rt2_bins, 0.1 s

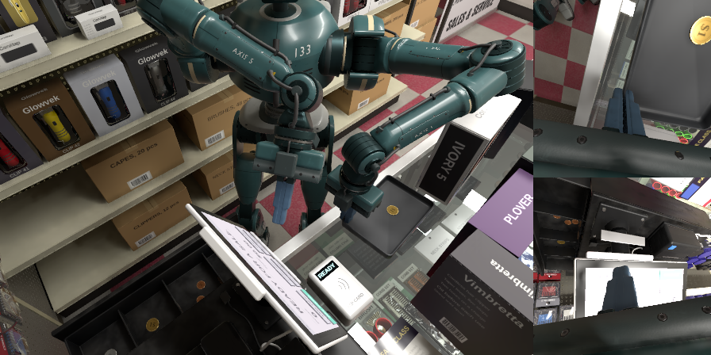R 553 49 236, 66 -11 -74, 17 98 0, 0. L 429 189 61, 2 0 -100, 62 78 1, 2. Camera 873 86 753, -61 -10 -79, -12 99 -4

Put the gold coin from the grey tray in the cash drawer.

0 128 128 128 128 128 128 254 132 127 130 128 128 142 255
